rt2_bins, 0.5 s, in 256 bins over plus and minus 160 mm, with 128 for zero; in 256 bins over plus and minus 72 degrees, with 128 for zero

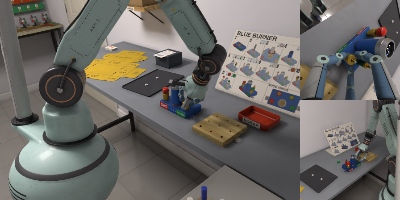R 358 -162 919, 16 52 -84, 94 18 30, 24, tips 0 -18 146, 18 11 147, -16 12 146. Base. Camera -367 -664 1404, 64 61 -46, 65 -75 -9

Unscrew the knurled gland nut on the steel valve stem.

0 128 129 127 89 89 225 240 128 128 128 128 128 128 127 126 128 128 128 128
